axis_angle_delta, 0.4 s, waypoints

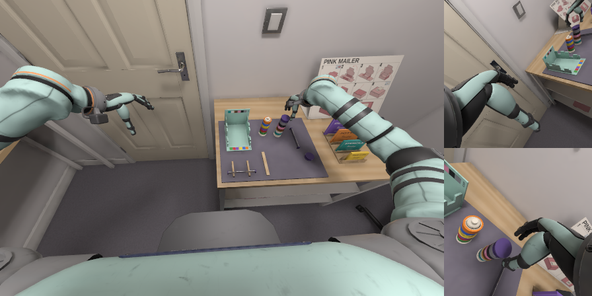R 562 -337 957, -6 -1 -100, 99 -10 -6, 52, tips 13 7 104, 20 72 105, 5 72 105. L 424 220 1098, 3 -19 -98, -93 36 -10, 81, tips 13 10 103, 18 -89 104, 3 -90 105. Base. Camera 94 -4 1434, 53 -3 -84, -6 -100 0

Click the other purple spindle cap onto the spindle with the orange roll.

right position: -5.4 -4.6 0.1; rotation: 0.92 0.10 0.37 0.1; thumb: 0.0 0.0 0.0; index: 0.0 -0.1 0.0; middle: 0.0 0.0 0.0
left position: 0.0 0.0 0.0
base: 0.0 0.0 0.0
